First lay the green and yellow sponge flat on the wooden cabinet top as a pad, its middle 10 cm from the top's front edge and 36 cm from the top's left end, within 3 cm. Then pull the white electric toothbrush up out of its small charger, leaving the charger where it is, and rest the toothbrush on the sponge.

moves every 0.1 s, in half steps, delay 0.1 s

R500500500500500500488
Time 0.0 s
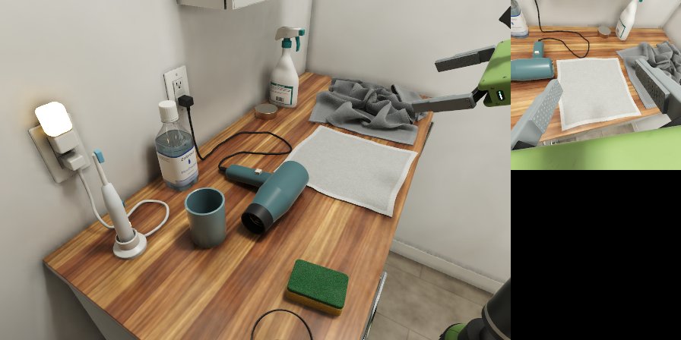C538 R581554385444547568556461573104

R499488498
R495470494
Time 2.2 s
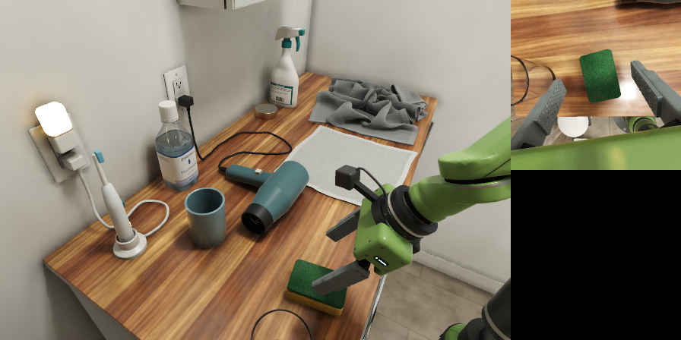C538 R528603322454587519537500593092

R499504502
hold
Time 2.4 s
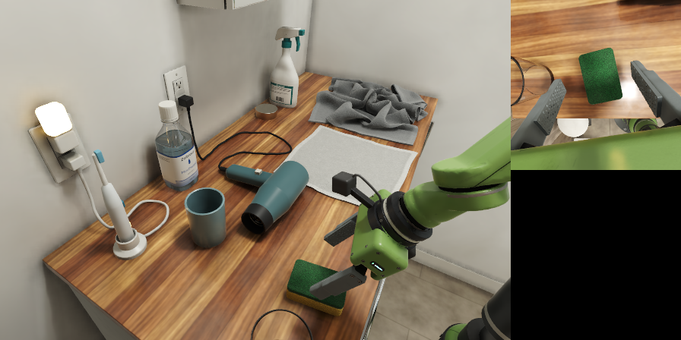C538 R528604322454587518537500593092

hold
hold
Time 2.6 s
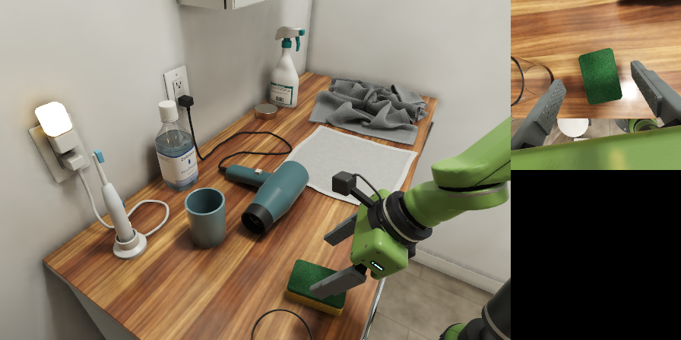C538 R528604322454587518537500593092

R500504500
R497520503
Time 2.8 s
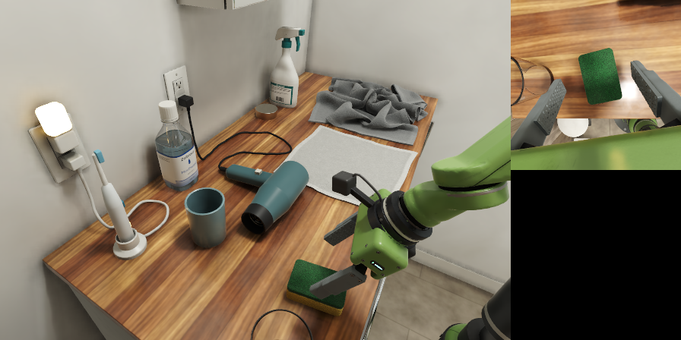C538 R528604322454587518537500593092

R494540505
R494556505
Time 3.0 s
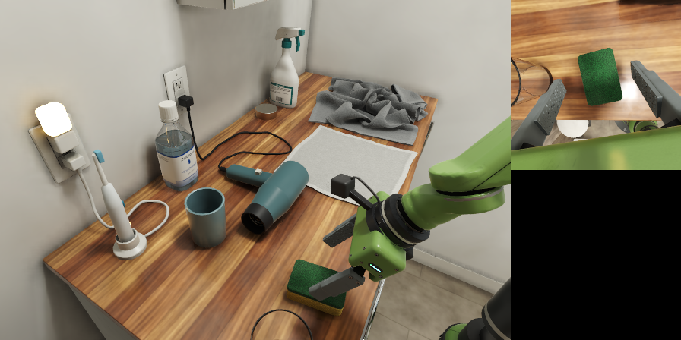C538 R528606322454587518537500593092

R494558505
R493554504499500502500
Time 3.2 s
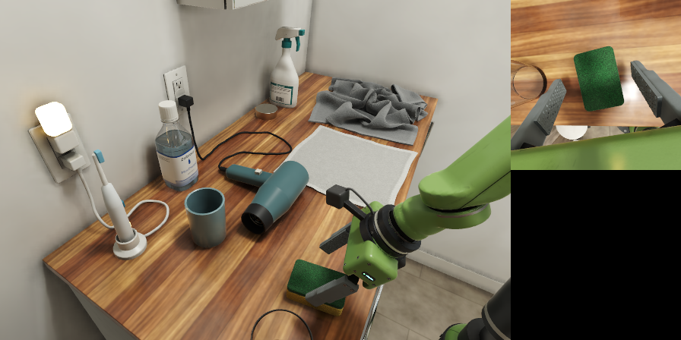C538 R527612323454587518537500593092

R493544504499500502461
R495534503
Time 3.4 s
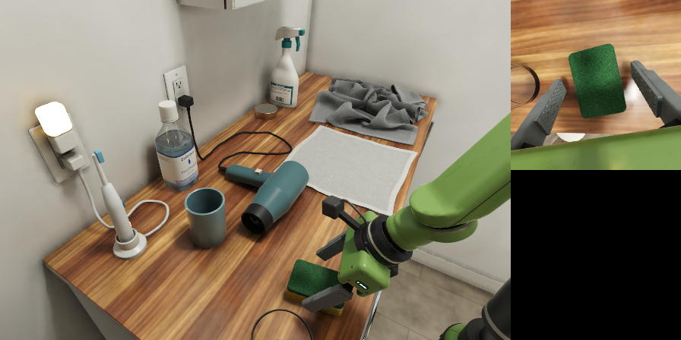C538 R526617323453587518537500593092

R496524501
R498514499
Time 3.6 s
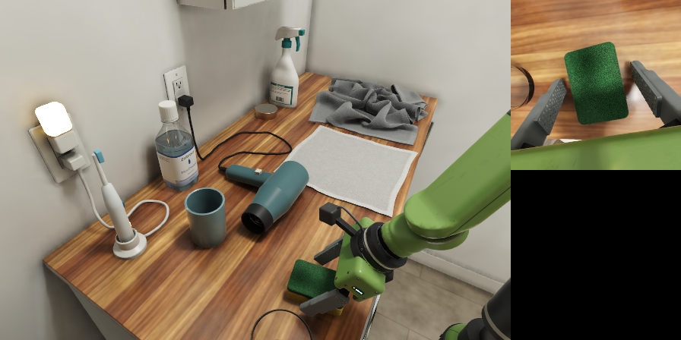C538 R526620323453587518537500593088

R498504499
hold
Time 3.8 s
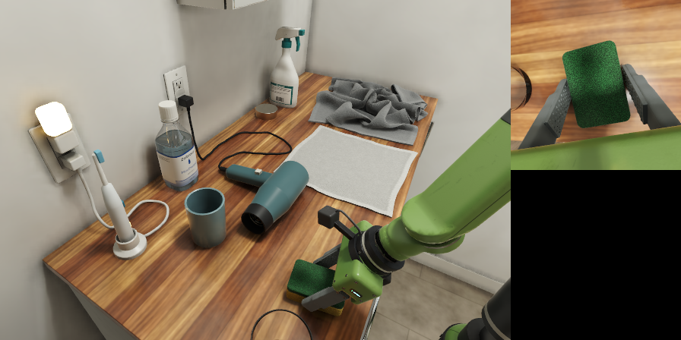C538 R526621323453586518537500593063

hold
hold
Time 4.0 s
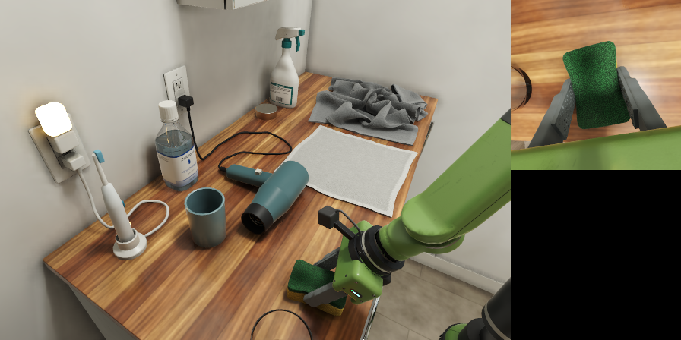C538 R526621323453586518537500593055

hold
hold
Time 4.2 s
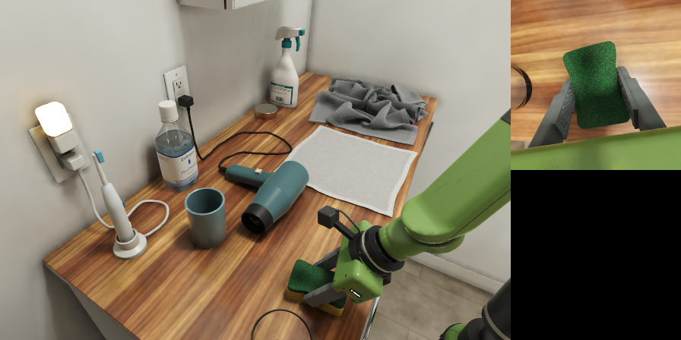C538 R526621323453586518537500593055

R499478502
R501454504500502500500
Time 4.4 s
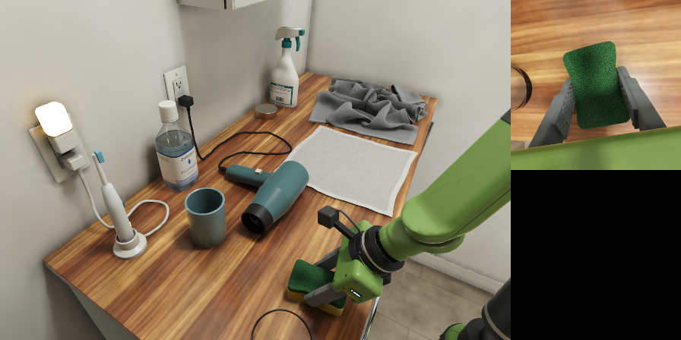C538 R526621323453587518537500593055

R506438516500514500500
R513442527500526500500
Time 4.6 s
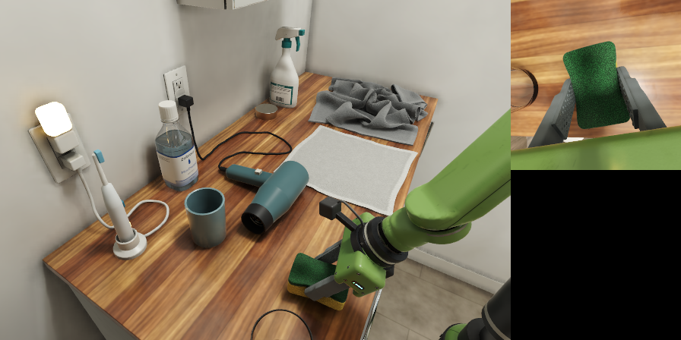C538 R526616324453586519538500593055

R518456537500534500500
R522472540500538500500
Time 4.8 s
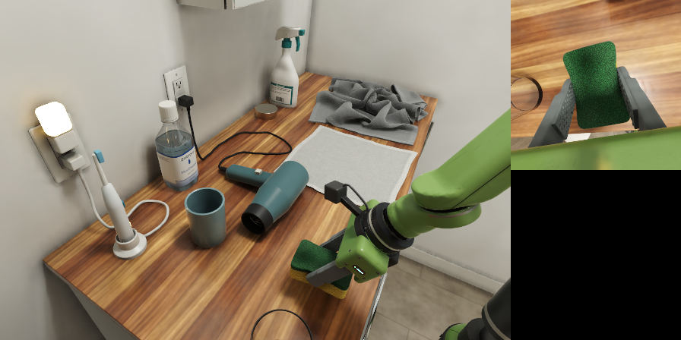C538 R527610327455586523547500588055

R523484542501542498500
R521488542500542500500
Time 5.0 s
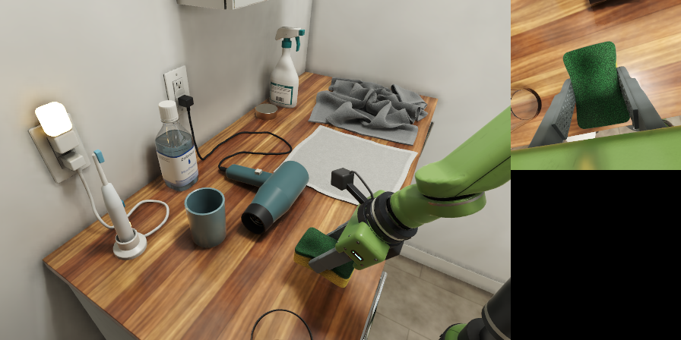C538 R529608331459587529559500581055

R521494542500542500500
R523496542502542501500
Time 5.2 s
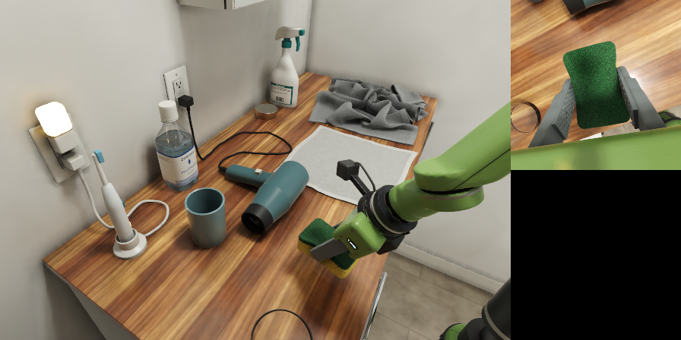C538 R532607336465587536572501569055

R525500543502544499500
R525500543500542500500
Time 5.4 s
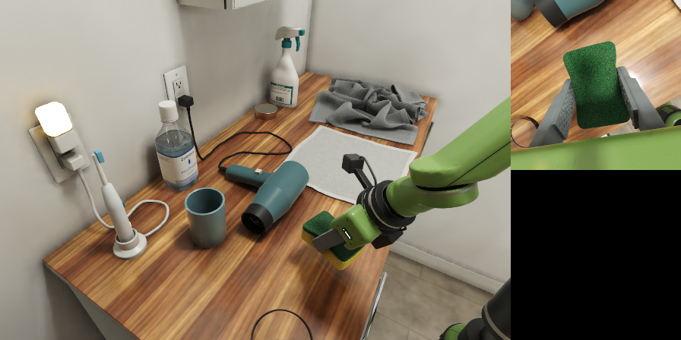C538 R534606340469586540580500560055

R523502542500542500500
R525502543500542500500
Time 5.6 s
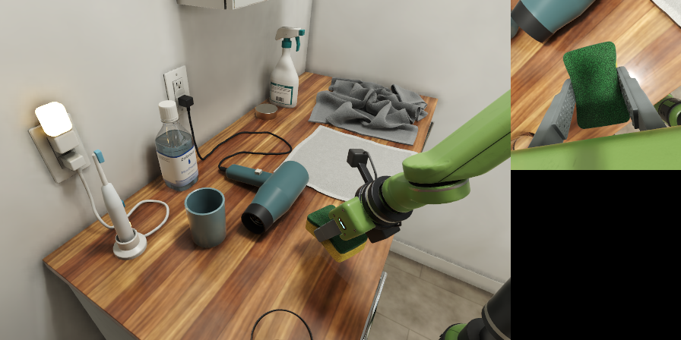C538 R536606344476587544588500548055

R525504541500542500500
R526504539500542500500
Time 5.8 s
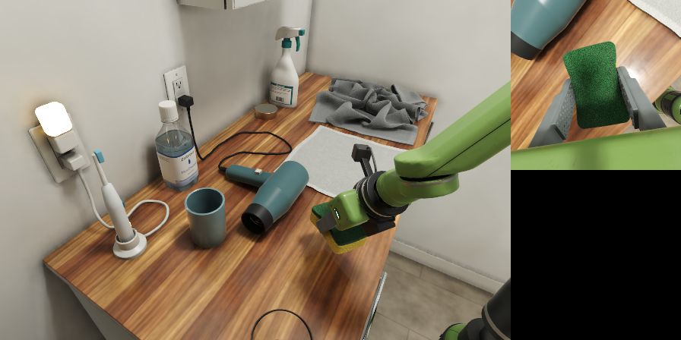C538 R539607348482587547594500535055

R524508538501540498500
R523512536501536498500
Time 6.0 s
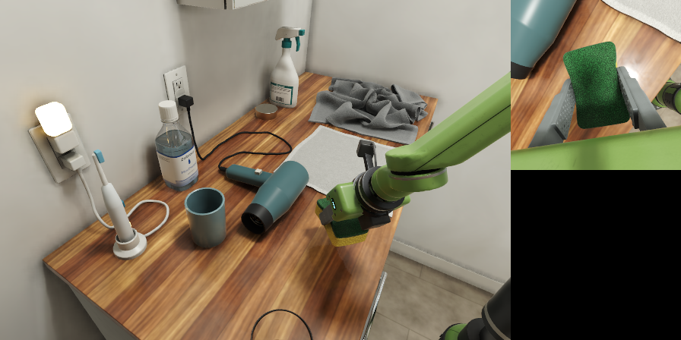C538 R541607352489587549598500521055

R518524530502530501500
R513532520502520501500
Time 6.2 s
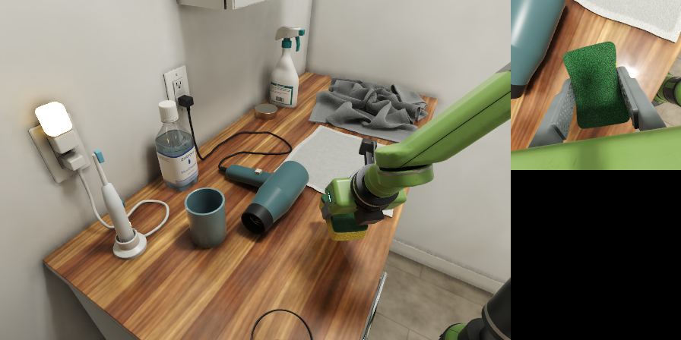C538 R543609355496587550600500509055

R507526511500510500500
R503510503500504500500
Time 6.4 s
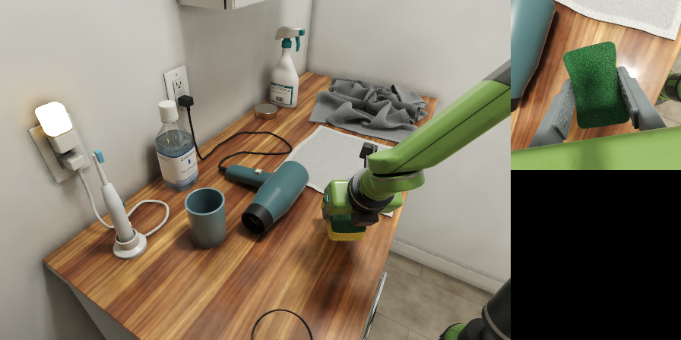C538 R545612357499586550600500503055

hold
hold
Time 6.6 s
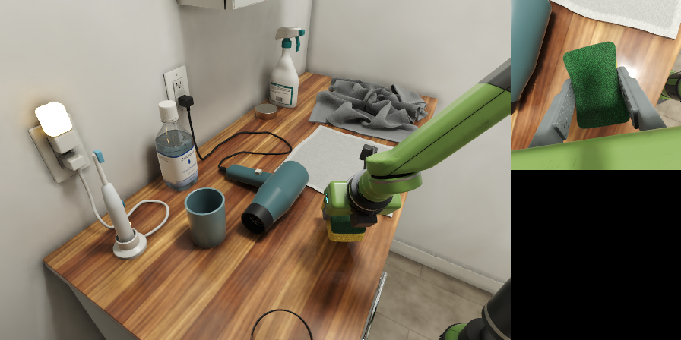C538 R545613357499586550600500502055

hold
R498516499
